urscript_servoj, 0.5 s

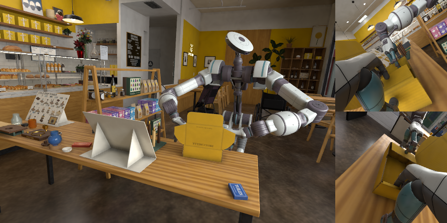R joints 78 40 -61 82 90 -72 -62, 741 -170 61, 4 -8 -100, -5 100 -8, 47, tips 21 12 153, 22 104 155, 8 54 93. L joints 72 50 -70 96 120 -28 -65, 701 74 77, 17 -46 -87, -30 82 -49, 34, tips 23 -21 139, 23 -97 140, 9 -54 92. Torso joints 474. Base. Camera 1881 376 530, -84 -49 -21, -51 86 4
servoj([1.3546, 0.7002, -1.0634, 1.4393, 1.5771, -1.2584, -1.0902]) # right
rq_move(154) # right
set_thumb([0.021, 0.012, 0.153]) # right
set_index([0.022, 0.104, 0.155]) # right
set_middle([0.008, 0.054, 0.093]) # right
servoj([1.2596, 0.8691, -1.2247, 1.6791, 2.0953, -0.4897, -1.1270]) # left
rq_move(181) # left
set_thumb([0.023, -0.021, 0.139]) # left
set_index([0.023, -0.097, 0.140]) # left
set_middle([0.009, -0.054, 0.092]) # left
set_torso([0.474])
set_base([0.000, 0.000, 0.0000])

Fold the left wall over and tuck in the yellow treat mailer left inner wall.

servoj([1.3653, 0.6736, -1.1007, 1.3991, 1.5382, -1.2838, -1.0706]) # right
rq_move(153) # right
set_thumb([0.021, 0.011, 0.153]) # right
set_index([0.021, 0.102, 0.155]) # right
set_middle([0.008, 0.056, 0.097]) # right
servoj([1.5519, 0.8384, -1.5339, 1.6903, 1.7593, -0.5402, -0.6599]) # left
set_index([0.023, -0.097, 0.141]) # left
set_middle([0.009, -0.054, 0.093]) # left
set_torso([0.472])
set_base([0.000, 0.000, 0.0004])
